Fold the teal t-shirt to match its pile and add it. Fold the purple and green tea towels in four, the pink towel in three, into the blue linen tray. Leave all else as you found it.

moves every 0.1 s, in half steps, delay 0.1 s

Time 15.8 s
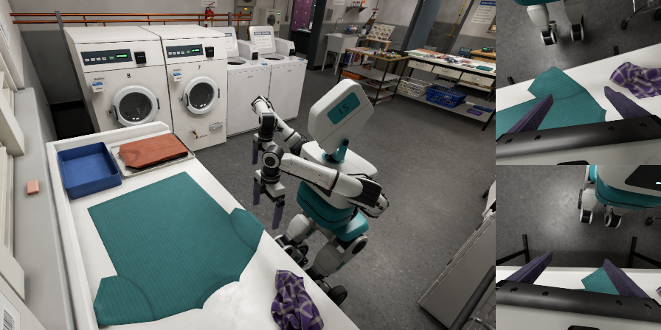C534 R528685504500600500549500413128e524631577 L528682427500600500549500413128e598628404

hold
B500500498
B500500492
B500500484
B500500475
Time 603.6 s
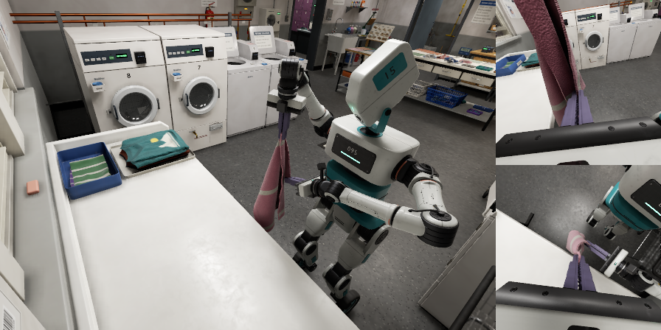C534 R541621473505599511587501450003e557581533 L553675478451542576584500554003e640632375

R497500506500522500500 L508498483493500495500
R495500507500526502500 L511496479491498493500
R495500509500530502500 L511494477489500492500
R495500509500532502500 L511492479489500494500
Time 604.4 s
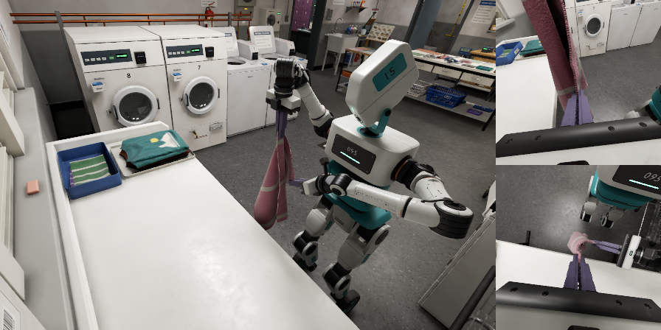C534 R539622476507599509561502421003e558580537 L558673469455556569584500555003e645622375

R495504509500530502500 L509488481489500492500
R495504509500532502500 L509486479489500494500
R495504507500532500500 L511486479489500494500
R495504507500532500500 L511484479489498492500
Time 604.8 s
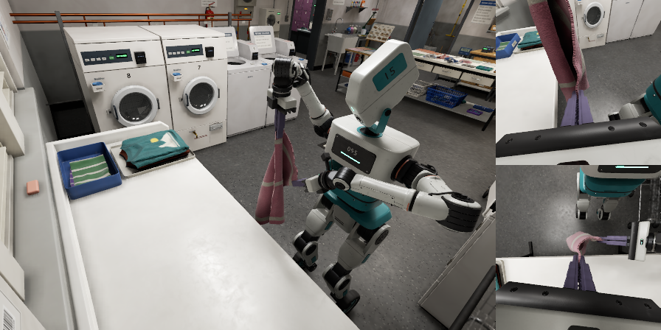C534 R538623478507600507541503409003e558579540 L560670465458563565583500555003e647617375

R495504509500530502500e508494513 L509484479489498492500
R495504509500530502500e510492514 L509484481491500493500
R497504508500532502500 L511482481491500493500
R495506507500532502500 L509482479489500492500
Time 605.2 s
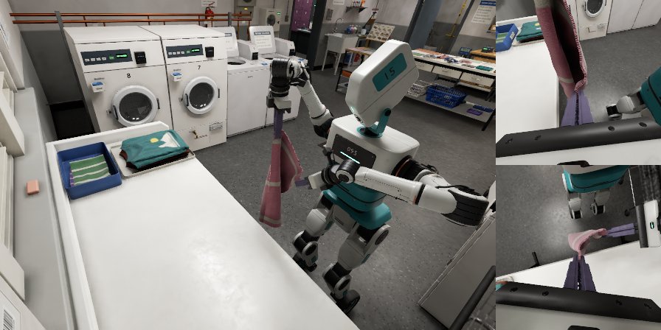C534 R537624480508600505519503402003e559578543 L562667460461570559583499556003e649612377

R495506507500530502500 L509482479489500492500
R495504507500530502500e492506515 L509482481487500492500
R497504510500532502500e490508517 L509480481485500490500
R495508509500532502500e492508517 L509480481484500488500
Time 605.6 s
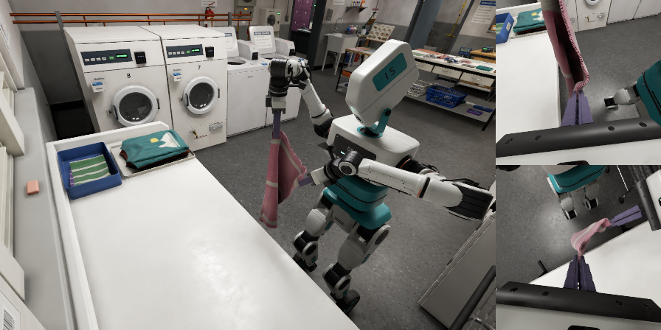C534 R536625481507600503496503400003e559578546 L564662456465577553583500556003e650608378

R495506507500530500500e490508517 L507476481482498487500
R495508507500530500500 L507474479480498487500
R495508509500532502500 L505472478480500487500
R495508507500532502500e498504516 L505470480482500487500
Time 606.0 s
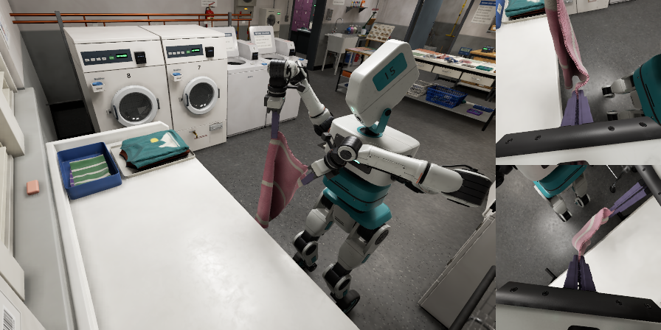C534 R535627483507600501472503404003e557580550 L566657451472587542582499557003e648600383

R497508508500530502500e492510515 L503468480482498487500
R497512508500530502500 L503466478482498487500
R495512507500532502500 L503464478480500487500
R495510507500532502500e496504516 L503462478480500487500
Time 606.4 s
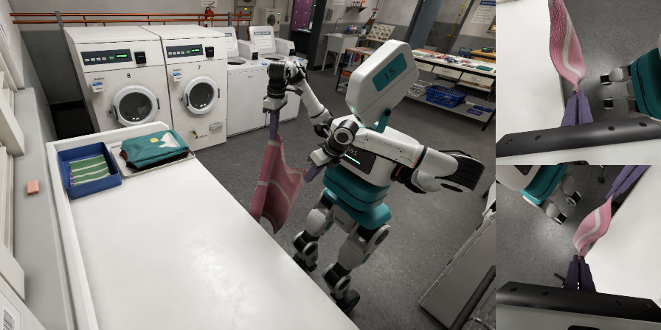C534 R534629485505600499451502413003e557581553 L567650447481594529582499557003e645594390

R495510509500530502500e490510517 L503462480482500487500
R495512509500530500500e492508517 L501460480482498487500
R497512508500532502500e494508515 L501458478480498487500
R497512506500530502500e492510515 L501458478481500489500
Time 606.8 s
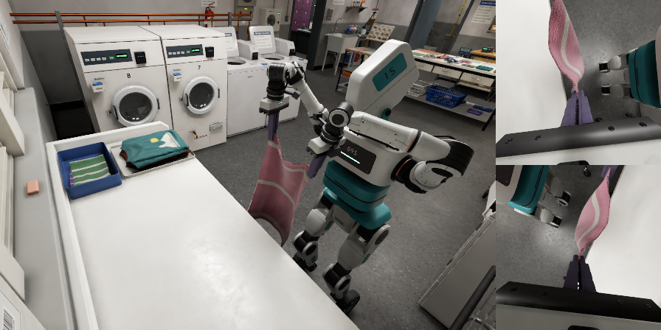C534 R533631487504600498432501427003e555582556 L567642442490598515582499558003e640588398

R497510506500524502500e494508511 L500468484485500492500
R497508504500518500500 L500476488489500492500
R500504502500510500500 L501488494493500495500
L500496498
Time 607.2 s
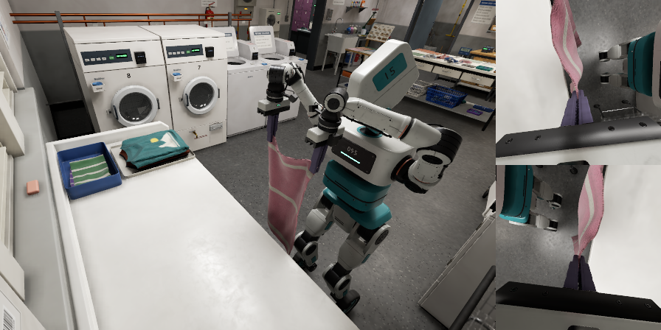C534 R532634488502600498420500440003e554584559 L567635439497600505582500558003e636584406

hold
hold
hold
hold
